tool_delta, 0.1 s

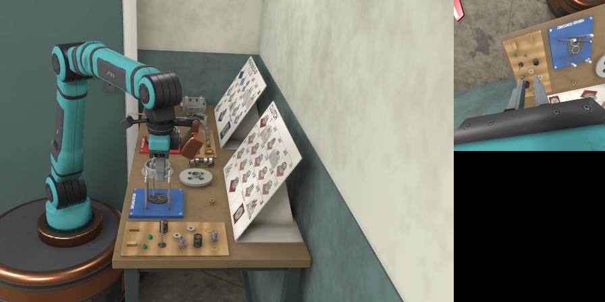R -130 581 1042, 0 100 0, -5 0 100, 19. Camera 776, 3 44 90, 100 -7 0

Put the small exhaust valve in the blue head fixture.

R495466545501500500500
